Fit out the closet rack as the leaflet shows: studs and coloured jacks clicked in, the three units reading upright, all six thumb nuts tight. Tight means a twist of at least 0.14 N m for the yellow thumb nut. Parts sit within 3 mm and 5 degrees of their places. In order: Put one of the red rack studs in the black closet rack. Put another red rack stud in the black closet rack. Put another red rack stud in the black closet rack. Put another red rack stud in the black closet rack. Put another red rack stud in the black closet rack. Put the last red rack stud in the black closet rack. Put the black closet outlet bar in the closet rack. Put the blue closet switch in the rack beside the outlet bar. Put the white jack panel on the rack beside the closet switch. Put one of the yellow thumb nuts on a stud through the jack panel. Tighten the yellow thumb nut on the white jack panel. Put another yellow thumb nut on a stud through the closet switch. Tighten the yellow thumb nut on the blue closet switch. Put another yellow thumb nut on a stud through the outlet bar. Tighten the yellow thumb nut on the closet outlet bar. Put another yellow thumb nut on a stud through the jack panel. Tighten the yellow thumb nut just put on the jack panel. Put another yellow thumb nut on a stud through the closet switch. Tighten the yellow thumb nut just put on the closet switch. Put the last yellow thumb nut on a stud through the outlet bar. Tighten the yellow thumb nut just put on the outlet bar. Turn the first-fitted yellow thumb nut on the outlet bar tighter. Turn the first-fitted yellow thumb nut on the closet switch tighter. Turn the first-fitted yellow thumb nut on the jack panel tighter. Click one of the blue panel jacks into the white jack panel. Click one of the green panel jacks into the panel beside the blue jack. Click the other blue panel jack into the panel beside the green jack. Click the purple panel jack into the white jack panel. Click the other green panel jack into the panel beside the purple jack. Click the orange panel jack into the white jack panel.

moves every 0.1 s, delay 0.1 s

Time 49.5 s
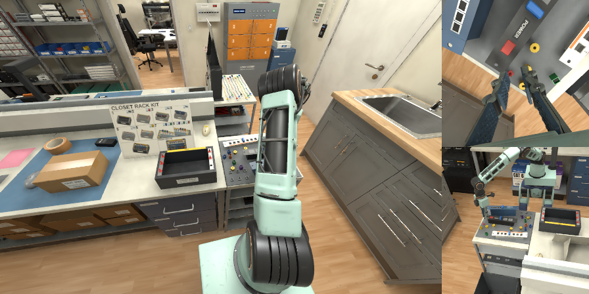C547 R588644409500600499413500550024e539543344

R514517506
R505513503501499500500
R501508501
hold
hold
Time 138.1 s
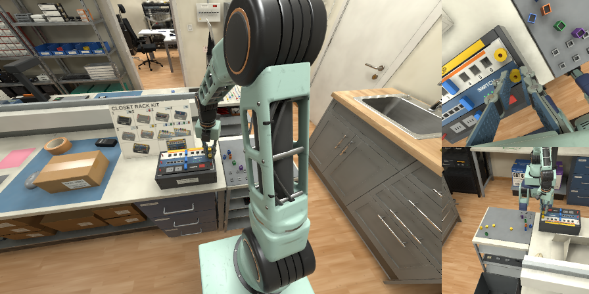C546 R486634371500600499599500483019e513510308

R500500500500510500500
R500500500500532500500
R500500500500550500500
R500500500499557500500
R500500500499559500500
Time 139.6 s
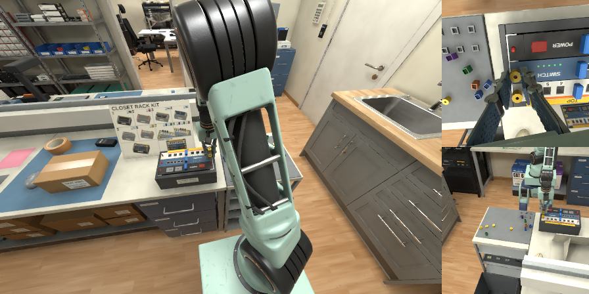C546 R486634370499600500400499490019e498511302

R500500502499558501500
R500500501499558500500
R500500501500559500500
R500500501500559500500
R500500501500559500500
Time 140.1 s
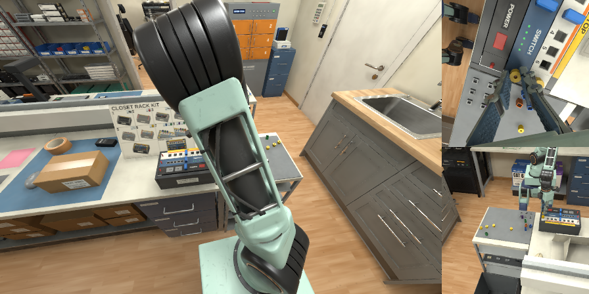C546 R486634370499600500447500585019e489513299

R500500501500558499500e478509494
R501500501499559499500
R501500500499559500500
R501500500500558500500
R501500500500558499500e475515494
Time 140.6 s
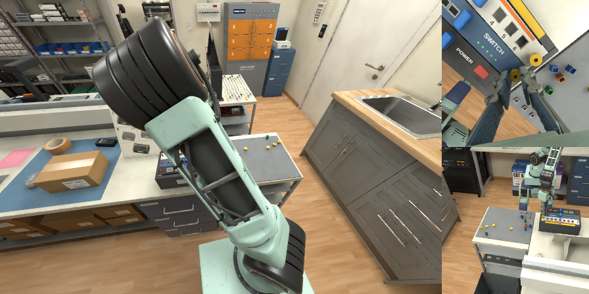C547 R486634371499600500552500586019e479518296

R501500500499559499500
R500500499499554500500
R500500499499539500500
R500500499500523499500
R500500499500511499500
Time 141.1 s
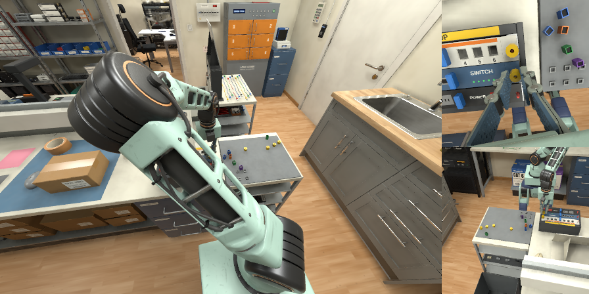C547 R486634371500600500598500522019e469524294

hold
hold
R500500500499501500510
R500500500499501500509
R500500500500501500500
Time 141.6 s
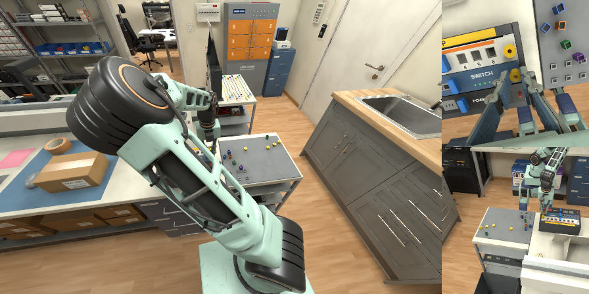C546 R486634371500600499598500519027e469525295

hold
R500499500
R500494500
R501488502500499500508
R509485507500493500500
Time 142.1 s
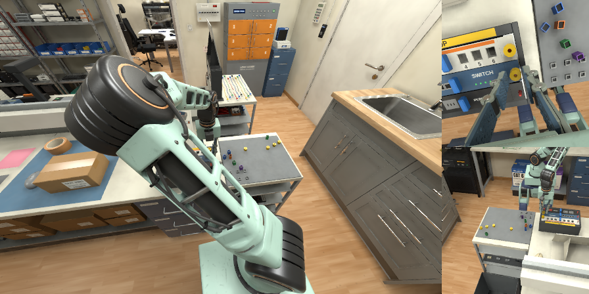C546 R486632371500600499598500519028e470524294

R518487513500485500500
R525494517500476500500
R527500519500467500500e517497522
R527504518500463500500
R525505517500462500500
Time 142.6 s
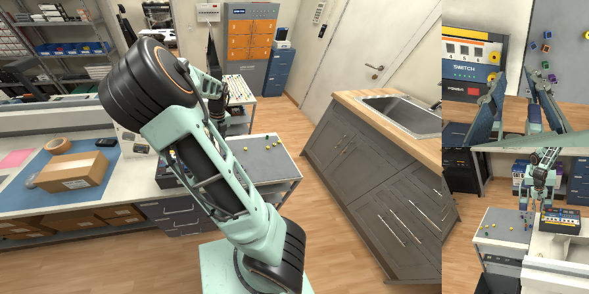C546 R499629380500600499577500563036e479521303

R522506515500463500500
R521506515501463500500
R521507514501462500500
R520507514501462500500
R519507513500463500500
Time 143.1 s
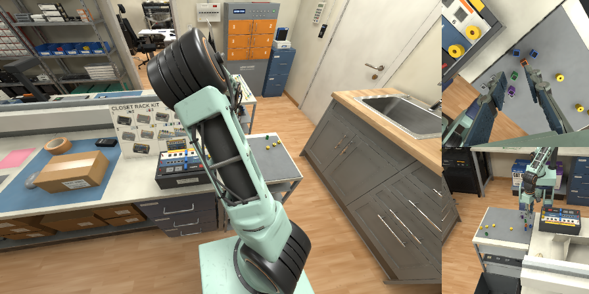C546 R510633388500600499517500599036e489521314

R519508513500463499500
R520509514501463500500
R520509513501463500500
R519509513500463500500e515505515
R519510513500462500500
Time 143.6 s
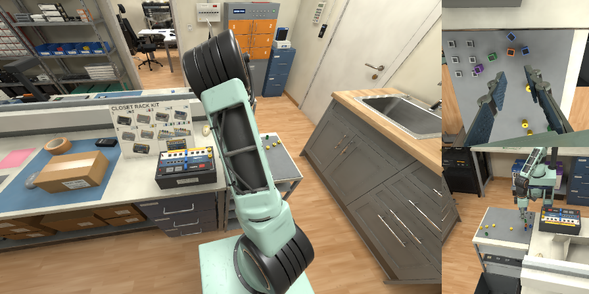C546 R521638395501600500449501586036e499523323

R520511514500462500500
R521512514501463500500
R522514515501463500500
R522516516501463500500
R519518513500468500500
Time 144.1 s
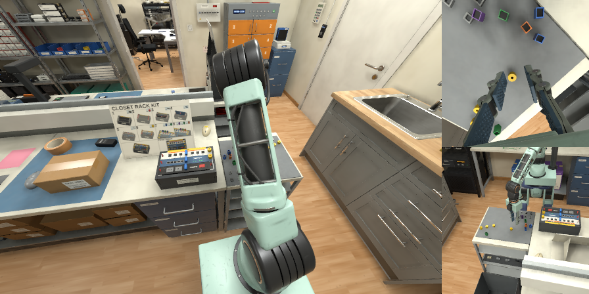C546 R532645403500600500405500532036e511528332

R516518510500475500500
R509515506501485499500
R504510503501494500500
R500505500
R500502500
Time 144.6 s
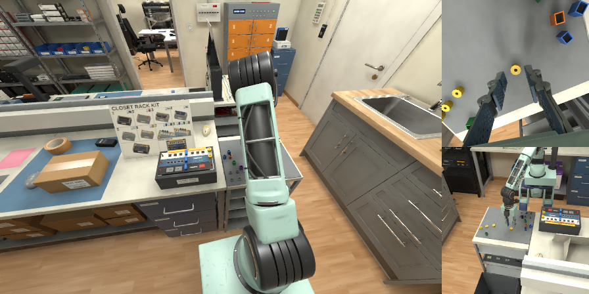C546 R537652406500600500400500507036e516532336

hold
hold
R500506500500500499494
R499511500
R499514500
R499512500
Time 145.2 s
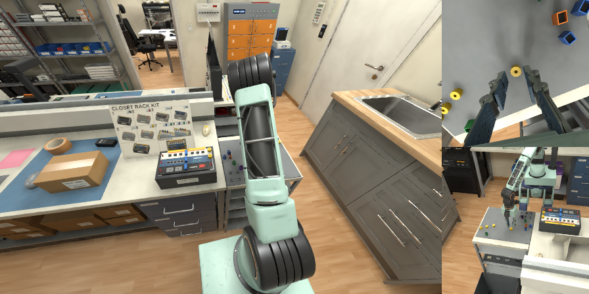C547 R536656406501600500400501507030e515534338

R500508500
R500505500500499500470
R500503500
hold
hold
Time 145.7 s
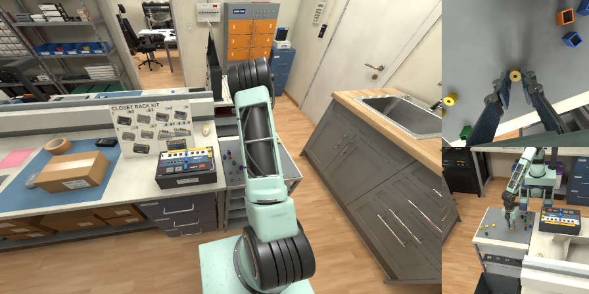C546 R536659406501600500400501506020e515535339

hold
hold
R500499499
R499493498
R497486497500498500500
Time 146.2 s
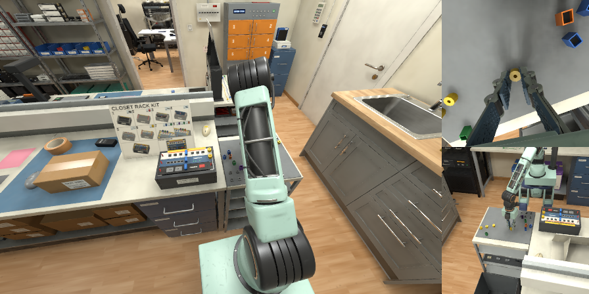C547 R536658405501600500400501506019e515534338

R490479491500486500500
R483475484500472500500
R480477481499465500500e498478478
R480481482499462500500
R481484483499462500500
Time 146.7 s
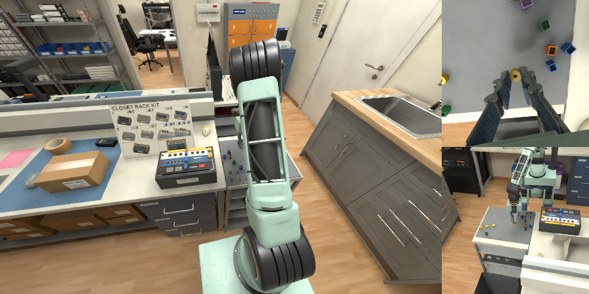C546 R528646397500600501410501457019e515523328

R483485483499462500500
R483487484499462500500
R483488484499462500500
R484489484499462500500
R484489485500462500500
